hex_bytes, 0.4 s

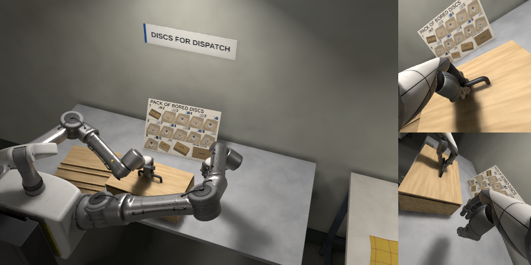R 78 1342 1131, 0 100 0, -66 0 75, 30, tips 15 27 134, 25 73 135, 6 73 135, -12 74 132. L -212 1382 1172, 6 99 -8, -20 -7 -98, 0, tips 18 -47 132, 26 -56 136, 6 -50 133, -12 -56 131. Base. Camera 1539, 1 68 73, 100 -2 0

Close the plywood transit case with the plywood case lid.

800800800800800800B5A8008008008008008008008008008008008007FD7F5867800800800FFF8007FF7F3800800800800800800800800800800800800
